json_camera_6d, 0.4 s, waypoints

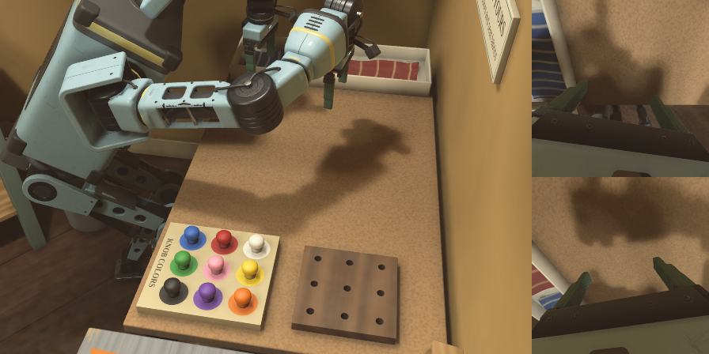R 169 -210 1385, 1 74 67, -37 63 -68, 110. L -11 -292 1463, 1 74 67, -40 62 -68, 110. Base. Camera 1730, -1 -74 -67
{"right": {"position": [0.169, -0.210, 1.385], "rotation": [0.928, 0.244, -0.282, -0.372, 0.629, -0.682], "gripper": 0.110}, "left": {"position": [-0.011, -0.292, 1.463], "rotation": [0.918, 0.261, -0.299, -0.397, 0.620, -0.677], "gripper": 0.110}, "base": [0.000, 0.000, 0.000]}

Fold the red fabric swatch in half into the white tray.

{"right": {"position": [0.170, -0.210, 1.386], "rotation": [0.928, 0.244, -0.281, -0.372, 0.628, -0.683], "gripper": 0.110}, "left": {"position": [-0.011, -0.292, 1.463], "rotation": [0.918, 0.261, -0.299, -0.397, 0.619, -0.678], "gripper": 0.110}, "base": [-0.055, -0.027, -0.067]}
